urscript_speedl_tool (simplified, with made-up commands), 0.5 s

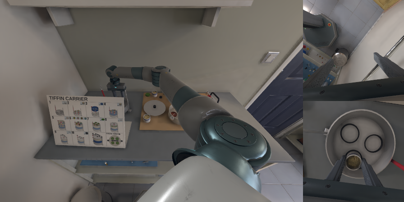R -260 562 637, 0 100 0, -100 0 7, 49. L -496 269 -370, 0 100 0, -71 0 -70, 128. Base. Head -45 41. Camera 1462, 0 66 75, 100 0 0

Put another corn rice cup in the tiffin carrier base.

right: speedl(in_tool([0.001, 0.000, -0.019, 0.01, 0.00, 0.00]), a=5)
right: rq_move(128)
left: speedl(in_tool([0.000, 0.000, 0.000, 0.00, 0.00, 0.00]), a=5)
left: rq_move(0)
set_base([0.000, 0.000, 0.000])
set_head([0.00, 0.00])
